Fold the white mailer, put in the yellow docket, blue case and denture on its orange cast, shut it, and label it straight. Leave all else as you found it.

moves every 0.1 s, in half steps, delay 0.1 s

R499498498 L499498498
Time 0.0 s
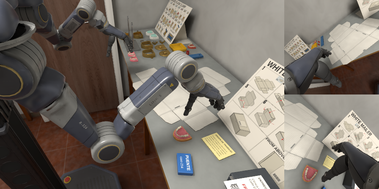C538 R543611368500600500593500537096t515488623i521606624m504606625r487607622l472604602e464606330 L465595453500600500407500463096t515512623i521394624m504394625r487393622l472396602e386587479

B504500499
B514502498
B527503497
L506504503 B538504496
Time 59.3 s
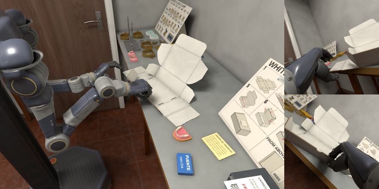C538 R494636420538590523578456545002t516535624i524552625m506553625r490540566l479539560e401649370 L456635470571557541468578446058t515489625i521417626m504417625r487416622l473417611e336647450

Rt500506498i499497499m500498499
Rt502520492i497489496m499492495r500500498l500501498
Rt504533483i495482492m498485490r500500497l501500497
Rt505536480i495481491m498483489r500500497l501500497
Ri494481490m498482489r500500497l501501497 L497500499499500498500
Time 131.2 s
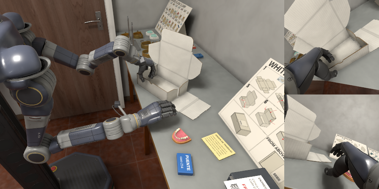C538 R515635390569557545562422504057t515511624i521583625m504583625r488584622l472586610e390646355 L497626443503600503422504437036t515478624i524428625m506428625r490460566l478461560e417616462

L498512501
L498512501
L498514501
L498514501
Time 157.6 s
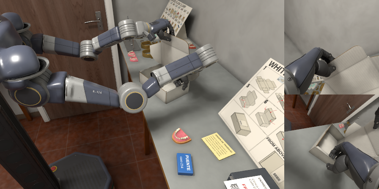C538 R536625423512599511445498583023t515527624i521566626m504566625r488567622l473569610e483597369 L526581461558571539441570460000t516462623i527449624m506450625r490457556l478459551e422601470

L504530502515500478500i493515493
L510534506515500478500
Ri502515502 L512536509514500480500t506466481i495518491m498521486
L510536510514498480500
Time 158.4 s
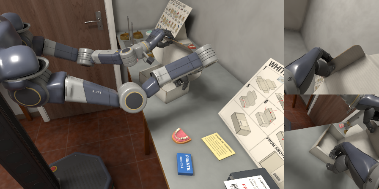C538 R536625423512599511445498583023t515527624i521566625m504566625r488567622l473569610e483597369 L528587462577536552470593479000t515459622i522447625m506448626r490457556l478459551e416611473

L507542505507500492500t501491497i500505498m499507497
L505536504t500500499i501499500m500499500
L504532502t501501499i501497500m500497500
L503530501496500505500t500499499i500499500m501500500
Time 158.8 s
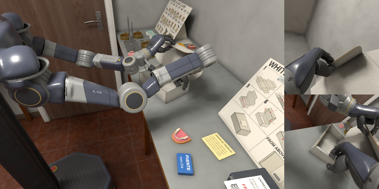C538 R536625423512599511445498583023t515527624i521566625m504566625r488567622l473569610e483597369 L529592463579531553474595483001t515461622i523444625m506444626r490457556l478459551e415613473

L501528502t500501500i500500499m500501500
L501528502497500506500t500506501i500495500m500494499r500501501l500501501
L501528502497500506500t500513502i500489500m500487498r501503503l501502503
L501526502497500506500t500507502i500494500m499493498r500502506l501502505
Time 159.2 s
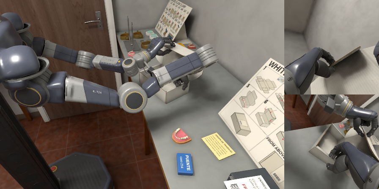C538 R536625423512599511445498583023t515527624i521566625m504566625r488567622l473569610e483597369 L528596462579534552472594481016t515467623i523436626m507436626r490459557l478460552e414614473

L501526502495498507500t500510501i500490499m499490498r500501504
L501526502493498508500t500505500r500500503
L501528502494500510500t500508500i500493499m499493498r500500502l500500502
L501528502496500509500t500506500i500495499m500496499r500500502
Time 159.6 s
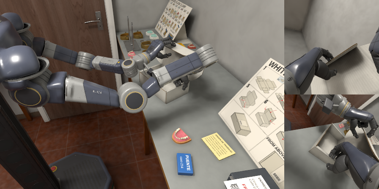C538 R536625423512599511445498583023t515527624i521566625m504566625r488567622l473569610e483597369 L528599462577539551468592478038t515476624i523423625m506423624r490460562l479461556e414616472

Ri502515503 L502528503495500507500t500506500i500497499m500497499r500500502l500500502
L504528502493500508500t500507500i500497500m500497500r500500502
L504530502494500510500t500505500m500499500r500500502l500500502
L504530502494498510500i500502500m500502500r500500502
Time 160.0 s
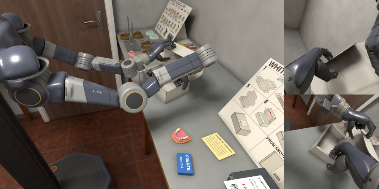C538 R536625423512599511445498583023t515527624i521566626m504566625r488567622l473569610e483597369 L528603462575543549464590476054t515484624i523415624m506415624r490460565l478461559e413616472

Ri502516502 Li501505500m500505500
L501514502t500498500i500501501m500500501l501500500
L487494494t500492499i500504501m500503501r500500499l501500499
L471472482498500504500r500499498l501500498e496500509
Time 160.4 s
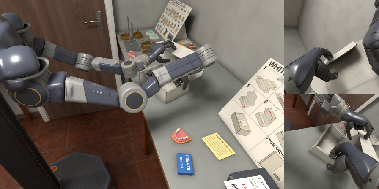C538 R536625423512599511445497583023t515527624i521566626m504566625r488567622l473569610e483597369 L527604461574545549463589474054t515483624i524415625m506414625r490460566l479461559e413617471

L465458479499500505500r500500497
Ri501516502 L465454479497500506500t500497500i500504500m500503500r500500498
L455458477495500507500t500501501r500500499
R499534498 L439464475493500508500t500508501i500499500m501501500r500500502l500500501
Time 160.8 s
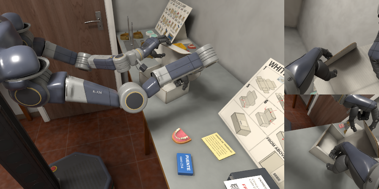C538 R536625423511599511445497583023t515527624i521566626m504566625r488567622l473569610e483597369 L517593455573549548459587472042t515477624i524420625m506418625r490460563l479461558e413617473

R499512498 L421478471493500511500t500512501m501499500l500500502
R496490498495504499500t500499500i502516501m500501500r500501500 L407490470494500513500t500509500m501500500r500500502e486518499
R486470487503516501500i502513501e495526471 L400496470492500514500t500507500i500497500m500497500e486518496
R474454471512528500500i499493499m500501500r500501500l500501500 L400494470493498511500t500504500e490516490
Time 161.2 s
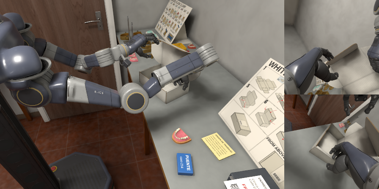C538 R536622422511599509449497586032t515527624i523582627m504567625r488567622l473569610e482599366 L499590449568558545451581468055t515488624i524418625m507418625r490460566l479461559e409621472

R465462460517536502500i499487498 L434494478495498507500
R466470457520540502500t501502500i499505499r500506500l500506500 L476496491
R471476457518542503500t500499500i500495499m500501500r500501500l500501500
R472478459518542503500t500498500m500502500
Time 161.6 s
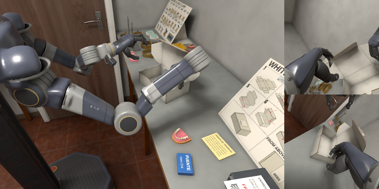C538 R529615412514597519477484596029t515527624i521577626m504567625r488571622l473573610e475614356 L491590446566562544449579466060t515490624i524416625m507416625r490460566l479461559e409622471

R468478461518542503500r500498500
R467476459518540503500t500498500i500498500r500501500l499500500
R466476457518540503500r500501500 L496500500
R468480461518538503500l500501500
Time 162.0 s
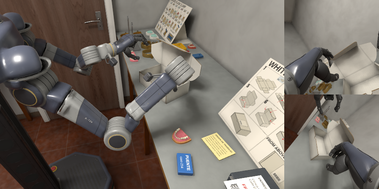C538 R524611404518595527504472596029t515525624i521569626m504569625r488570622l472571610e468623352 L491590446565562544449579466060t515490624i524416625m507416625r490460566l479461559e409622471

R481488479511524503500
R494496494
hold
hold
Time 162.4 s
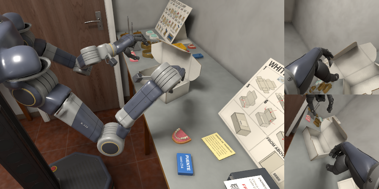C538 R521609400521593530519466592029t515524624i521569626m504569625r488570622l473572610e463629351 L491590446565562544449579466060t515490624i524416625m507416625r490460566l479461559e409622471

R496498500
hold
L493498500
L492496498
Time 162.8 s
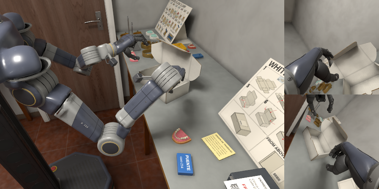C538 R521609400520593530519466592029t515524624i521569626m504569625r488570622l473572610e463629351 L491590446565562544449579466060t515490624i524416625m507416625r490460566l479461559e409622471

hold
L496498500
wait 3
Rt500497501i500505501m500502501r500499499
Rt500486502i501516502m500511502r500490495l500496499
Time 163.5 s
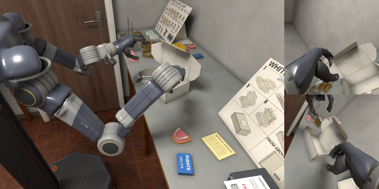C538 R521609400520593530518466592031t515524625i521571626m504569625r488570622l473572610e463629351 L490589446565562544449579466060t515490624i524416625m507416625r490460566l479461559e409622471

Rt500474501i501524501m501523502r501477479l504479490
Rt500470498i502529498m502530500r502472459l507468472
Rt501478497i501520497m502525498r502484455l505475457
Rr501495473l502490463
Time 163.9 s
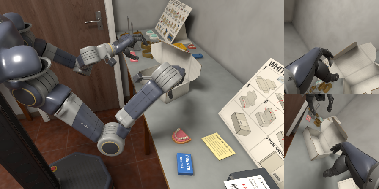C538 R521609400520593530518466592094t515492624i523603625m506601627r490539580l479539580e463629351 L490589446565562544449579466060t515490624i524416625m507416625r490460566l479461559e409622471

Rl500499483
Rr500500498
Rt500499500r500500498l500500498
Rr500500498e500496479
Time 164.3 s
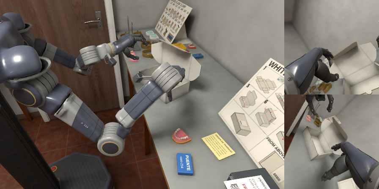C538 R521609400520593530518466592096t515488623i523604625m506606625r490540570l479538562e463629351 L490590446565562544449579466060t515490624i524416625m507416625r490460566l479461559e409622471

R498498501r500500498e499492454
Rr500500498l500501499e499488445
Re497484446
Re497482446
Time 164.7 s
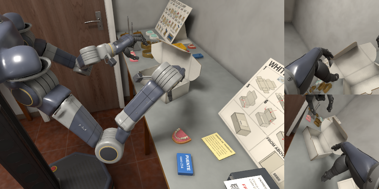C538 R521609400520593530518466592096t516488623i523604625m506606625r490540567l479539560e463627343 L490589446565562544449579466060t515490624i524416625m507416625r490460566l479461559e409622471

Rr500501499e497480446
Re497476446
Re497472446
Re497470451
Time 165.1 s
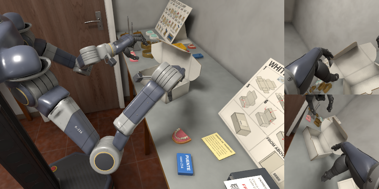C538 R521609400520593530518466592096t516488623i523604625m506606625r490540566l478539560e462623331 L490590446565562544449579466060t515490624i524416625m507416625r490460566l479461559e409622471

hold
hold
hold
R524510473497518506500t500501501m500499500e496496489 L470510531498502504500
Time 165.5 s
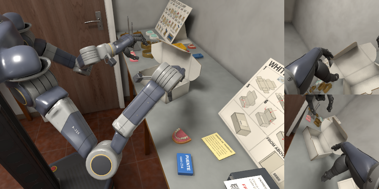C538 R521609400520593530518466592096t516488623i523604625m506606625r490540566l478539560e462619325 L490589446565562544449579466060t515490624i524416625m507416625r490460566l479461559e409622471

R550522442494536513500t499502501i501500500m499500500e494492481 L441520562494504510500
R559526429492542514500m500498500e495492482 L430524575493504511500
R557528430492542514500t500502501i500499500m500497500e499490487 L432526574493504511500
R560528431492542514500e503486489 L432528571494504513500
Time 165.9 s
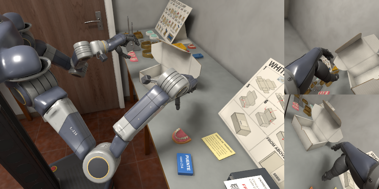C538 R532614388518596521544473586096t515490624i524602625m506605625r490540566l478539560e461617322 L478594458562567539443574464060t515490624i524416625m506415625r490460566l479461559e399629477

R561528430492542514500i500500499m500498500e507482492 L434526570494502513500
R561526430492542514500t500506501r500500499e510480494 L433526573494502513500
R559526429492542514500t500502500i500503499m500498500r500499500e514478497 L433526573494504513500
R560526431492542514500t500504501m500497500r500500499e519476501 L432526571493504511500
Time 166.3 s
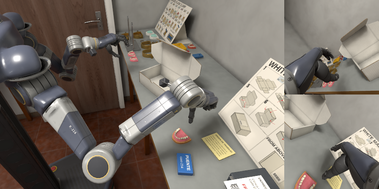C538 R548621370511599509574486566089t515495625i523597627m506602625r490540566l478539560e463612319 L462601476556576533434565462060t515490624i524416625m506415625r490460566l479461559e376639481

R560528431490542515500t500509502i500499500m500494500r500500497l501500498e524472505 L433526573493502511500
R560528431490542515500t500501500i501503499m500499500r500500501l501500500e527466507 L433526573494502513500
R555524436491540512500t500505500i500503499m500498500r500501500l500500499 L433526573494504513500
R534514460494526506500t500511501i500501500m500495501r500501498l500500498 L433526573493504511500
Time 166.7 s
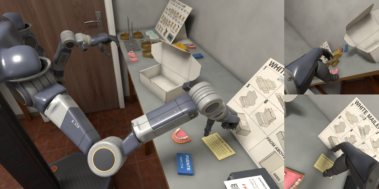C538 R561628355501600501592499540082t515499626i523595627m506598625r490540565l479539559e468605321 L447607491550582528428557461060t515490624i524416625m506415625r490460566l479461559e359644475

Rt500496499i500506498m500501500r500500501l500500501 L432526574493504511500
Rt500491499i501504498 L431526572494504513500
Rt500490498i501504498r500500502 L437524566494502513500
L461516541495502507500
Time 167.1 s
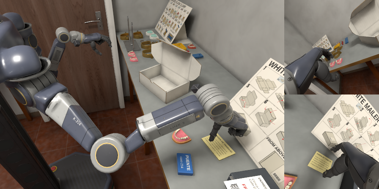C538 R562628353500600500593500536086t515495625i523595627m506599625r490540566l479539560e469605321 L433613506543588522422548460060t515490624i524416625m506415625r490460566l479461559e351646471

Ri500504498
Ri500504498
Ri500504498 L497500499
hold
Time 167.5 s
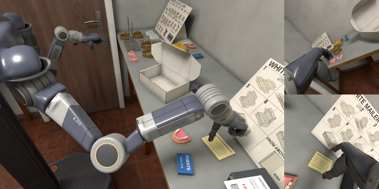C538 R562629353500600500593500536087t515495624i523595627m506599625r490541566l479539560e469605321 L431614508542588521421547460060t515490624i524416625m506415625r490460566l479461559e351646471

hold
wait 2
L500500500
L501500502
hold
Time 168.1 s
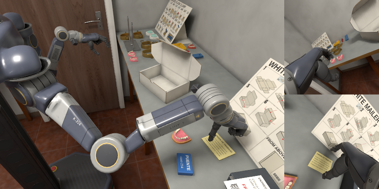C538 R562629353500600500593500536087t515495624i523595627m506599625r490541566l479539560e469605321 L432614508542588521421547460060t515490624i524416625m506415625r490460566l479461559e351646471

hold
hold
R497528502
R495556503
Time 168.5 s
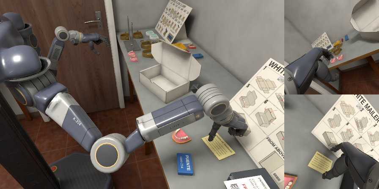C538 R562631353500600500593500536087t515495624i523595627m506599625r490541566l479539560e468606322 L432614508542588521421547460060t515490624i524416625m506415625r490460566l479461559e351646471

R495558503i501504498 L497500499
R497544502i501504498
R497538499i500504498
R497532499i500504498
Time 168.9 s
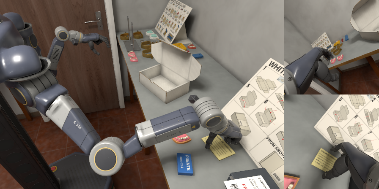C538 R562642354500600500593500536087t515495624i523595627m506599625r490541566l479539560e466612323 L432614508542588521421547460060t515490624i524416625m506415625r490460566l479461559e351646470

R497520502i500504498
R498504501i501504498
Ri501506497
Rt500505500i501506497m500496500
Rt500512500i500498498m500489500
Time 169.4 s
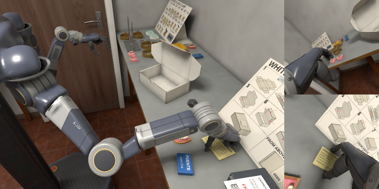C538 R562644354501600500593499536087t515495624i523595627m506599625r490541566l479539560e465613323 L431614508542588521422547460060t515490624i524416625m506415625r490460566l479461559e351646470

Rt500507500i500496498
R496502500t500505500i500495498m500495500
Ri500501499
Rt500508500m500496500r500500499l500500499
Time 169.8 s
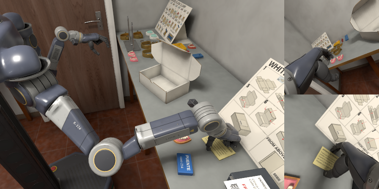C538 R562644354501600500593499536073t515503624i523593625m506591625r490541566l479539560e465613323 L432614508542588521421547460060t515490624i524416625m506415625r490460566l479461559e351646470

Rt500509500i500501500r500500497l500500497
Rm500495500
Rt500507500i500498500m500495500r500500497l501500497
Rm500494500r500500497
Rt500507500r500500497l500501498
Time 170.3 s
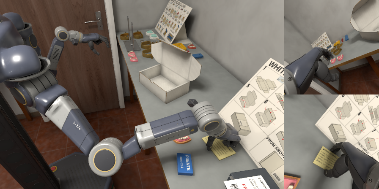C538 R562644354501600500593499536070t515506624i523592625m506589625r490541562l479539556e465613323 L432614508542588521421547460060t515490624i524416625m506415625r490460566l479461559e351646470

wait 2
Ri500499500r500501499l500500499
R498502504
R492502526501496502500
R485502550501494502500e502502508
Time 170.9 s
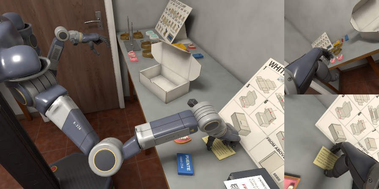C538 R562644354501600500593499536069t515506624i523591625m506589625r490541560l478540554e465613323 L432614508542588521421547460060t515490624i524416625m506415625r490460566l479461559e351646471

R480502562500492500500
R479502565500492500500
R478502563499490503500
R475502561501486502500
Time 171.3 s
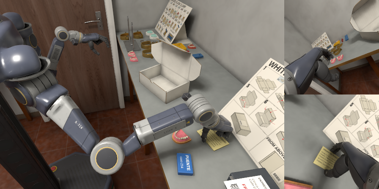C538 R558644367501600500591499541068t514506624i523591625m505589625r490541560l478540554e466614326 L432614508542588521421547460060t515490624i524416625m506415625r490460566l479461559e351646470

R472502560500480500500
R467502558500474500500
R464502558501472502500e501504506
R463502556501470502500e503502505
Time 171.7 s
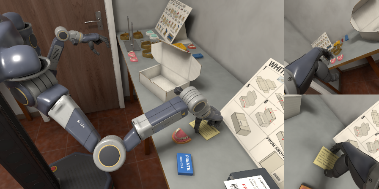C538 R553644378501600500585499553068t514506624i523591625m505589625r490541560l478540554e466616328 L432614508542588521421547460060t515490624i524416625m506415625r490460566l479461559e351646470

R462502554501470502500
R461502552501468502500
R459502544500466500500
R458502536500464500500
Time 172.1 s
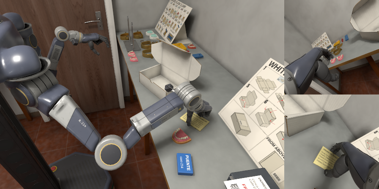C538 R546644389501600500571499571068t514506624i523591625m505589625r490541560l478540554e466617330 L432614508542588521422547460060t515490624i524416625m506415625r490460566l479461559e351646471

R457502522499462503500
R457502513499462503500
R457502506501464502500
R456502504501464502500e495500491
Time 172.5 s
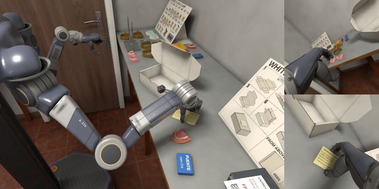C538 R537644394501600500546500589068t515506624i523591625m505589625r490541560l478540554e465618330 L432614508542588521421547460060t515490624i524416625m506415625r490460566l479461559e351646471

R457502502500462500500
R458502499498462501500
R456502500499462503500
R453502499501464502500
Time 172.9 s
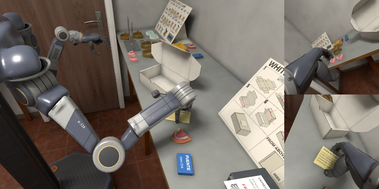C538 R529644395501600500524500597068t515506624i523591625m505589625r490541560l478540554e465618329 L432614508542588521421547460060t515490624i524416625m506415625r490460566l479461559e351646471

R446502494500464500500
R440502488498466501500
R437502483499472503500t502506501
R435502479499478503500e475514480
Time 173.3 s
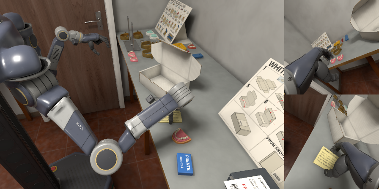C538 R519644393501600500499500600068t515506624i523591625m505589625r490541560l478540554e463620327 L432614508542588521421547460060t515490624i524416625m506415625r490460566l479461559e351646471

R436502477498482501500e471514477
R438502476498484501500e467516482
R439502477499484503500e466518485
R441504478499484503500e469516486
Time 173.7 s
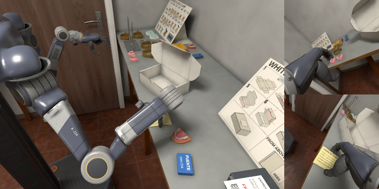C538 R506644389501600500485500599068t515507625i523591625m505589625r490541560l478540554e456623323 L432614508542588521421547460060t515490624i524416625m506415625r490460566l479461559e351646471

R462502485
hold
hold
hold
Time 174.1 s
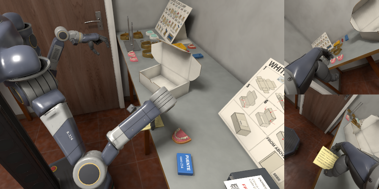C538 R498644386501600500478500598068t515506625i523591625m506589625r490541560l478540554e452625321 L431614508542588521421547460060t515490624i524416625m506415625r490460566l479461559e351646470

Rt500503500m500497500
Rt499500500m499500500
Rt500499500i500502500m500502500
Rt500497500i500503500m500503500
Rt500496500i500505500m500504500
Rt500492500i500506500m501508500r500500502l500500501
Rt500491500i500504500m501509501l500499503
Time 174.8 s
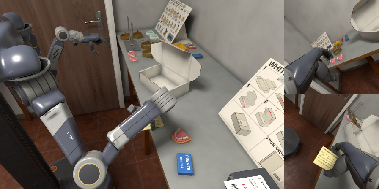C538 R498644386500600500478500597076t515503625i523595625m505592625r490541560l478540554e452625321 L432614508542588521421547460060t515490624i524416625m506415625r490460566l479461559e351646470

Rm501508501l501499504
R497500499t500498499m501506500r500500502l501499504
Rt500501500m501505500l500500502
Rr500500502l500500502
